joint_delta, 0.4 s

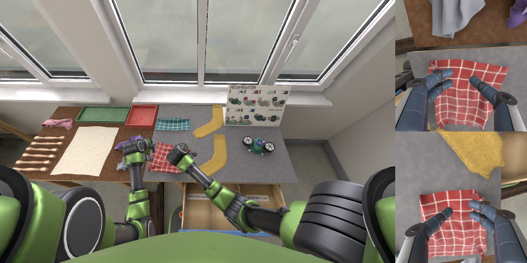R joints -49 6 94 -32 -78 -124, 421 87 827, -3 0 -100, -99 11 3, 30, tips 0 -24 146, 12 23 147, -12 23 147. L joints 14 -9 110 16 -66 154, 456 289 828, -3 0 -100, 99 -17 -3, 29, tips 0 24 146, 12 -22 146, -12 -22 147. Torso joints 659. Base. Head 0 57. Camera 102 1 1651, 54 0 -84, 0 -100 0

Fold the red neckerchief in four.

R501501497496504504501t500499500i500500500m500500500 L499504495502506500501t500500500i500500500m500500500 B500500500
